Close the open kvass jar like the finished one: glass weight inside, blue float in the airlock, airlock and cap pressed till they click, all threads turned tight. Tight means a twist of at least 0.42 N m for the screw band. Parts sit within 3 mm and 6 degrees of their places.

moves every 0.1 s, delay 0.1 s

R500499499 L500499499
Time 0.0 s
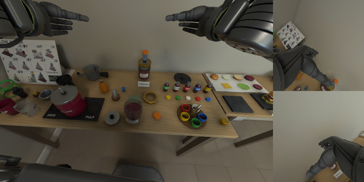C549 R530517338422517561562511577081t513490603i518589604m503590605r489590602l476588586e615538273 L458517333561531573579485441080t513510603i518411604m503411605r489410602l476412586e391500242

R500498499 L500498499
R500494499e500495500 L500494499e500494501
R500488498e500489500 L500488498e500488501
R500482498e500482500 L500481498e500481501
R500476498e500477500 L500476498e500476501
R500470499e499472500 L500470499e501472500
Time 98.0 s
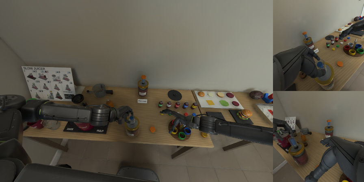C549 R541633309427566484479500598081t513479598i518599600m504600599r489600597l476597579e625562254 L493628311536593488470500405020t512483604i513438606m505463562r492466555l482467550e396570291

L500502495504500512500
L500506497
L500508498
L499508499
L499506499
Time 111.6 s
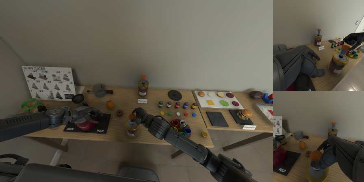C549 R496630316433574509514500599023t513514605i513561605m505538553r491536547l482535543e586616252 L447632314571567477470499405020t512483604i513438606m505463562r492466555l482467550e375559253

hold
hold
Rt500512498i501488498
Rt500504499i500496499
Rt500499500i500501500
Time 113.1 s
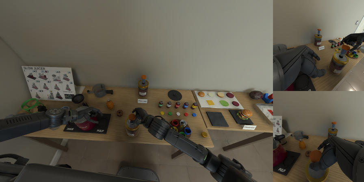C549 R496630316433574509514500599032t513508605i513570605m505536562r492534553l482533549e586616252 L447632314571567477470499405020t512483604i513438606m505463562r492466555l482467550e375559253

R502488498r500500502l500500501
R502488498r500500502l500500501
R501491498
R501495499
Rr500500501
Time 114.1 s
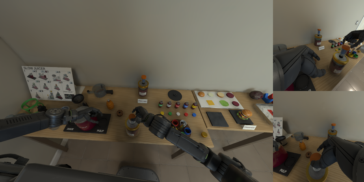C549 R496627316433574509514500599017t513518605i513559606m505536562r492534555l482533550e586615253 L447632314571567477470499405020t512483604i513438606m505463562r492466555l482467550e375559253

Rt500504500i500495500
Rt500500499i500498500
Rt500504498i501493498r500500499
Rt500502500i500499500r500499500
R501502499t500503499i500496499r500499500
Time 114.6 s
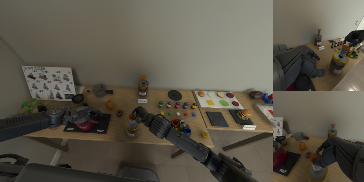C549 R496627316433574509514500599007t513525604i514552605m505536562r492534555l482533550e586615253 L447632314571567477470499405020t512483604i513438606m505463562r492466555l482467550e375559253

R501505499t500507498i501493498m500500498r500500498l500500498
R501506499t501513496i502486495m500500497
R500506499t499498501i499502501m500500501r500500501l500500501
R500505499i498509503m500500502r500500502l500500501
R500506499t498491503
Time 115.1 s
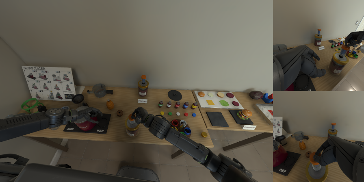C549 R496628316433574510514499599000t515531602i514546603m505536562r492533555l482533550e586616252 L447632314571567477470499405020t512483604i513438606m505463562r492466555l482467550e375559253

R500508499t497491503i498510503
R499510499499500499500t496490503i498511503
R499511499t495489503i498513503
R499513499t494488502i497514502
Rt493488502i497516503
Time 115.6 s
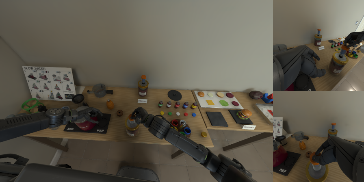C549 R496629316433574510513499599000t516529604i514547603m505537562r492534555l482533550e586616253 L447632314571567477470500405020t512483604i513438606m505463562r492466555l482467550e374560254

Rt492488501i496517503
Rt491486501i496518503
Ri496519503
Rt490485502i496521504
Rt489484502i496523504
R499506500t488484502i495524504
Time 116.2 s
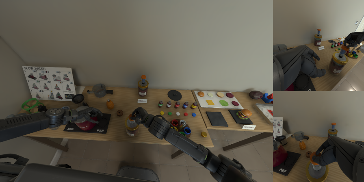C549 R496629316433574510514499599001t516528604i514547603m505537562r492534555l482533550e586616253 L447632314571567477470500405020t512483604i513438606m505463562r492466555l482467550e374559254

R499497500t487484501i495525503e500498506
R503487501499498500500t487484501i495526503
R512477500500495501500i496521501
R527472498500491503500t504500500i499510499
R543475493500487504500t508501499i502497498
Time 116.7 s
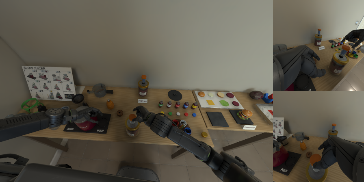C549 R499623315432573506509500600030t505513605i510574607m505537562r492534555l482533550e591612254 L447632314571567477470499405020t512483604i513438606m505463562r492466555l482467550e375559253

R554483490500485504500t508496499i503498498
R559489490500485505500t504489499i502504499
R558493492500485505500t502485500i501511500e561441480
R555495493500486505500
R549496494500488504500
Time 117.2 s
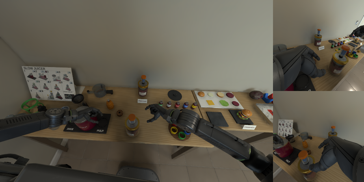C549 R520618312428569491488500599046t513500605i513580605m505537562r492534555l482533550e615592248 L447632314571567477470499405020t512483604i513438606m505463562r492466555l482467550e374559253

R542497495500491504500t500498500i500501500
R530498496500494503500
R518499498
hold
R502500499499499500500
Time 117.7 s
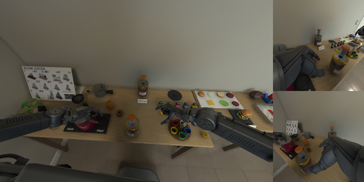C549 R532617311427567485479499598048t513498605i513581605m505537562r492534555l482533550e623579243 L447632314571567477470499405020t512483604i513438606m505463562r492466555l482467550e374559253

hold
hold
hold
hold
hold
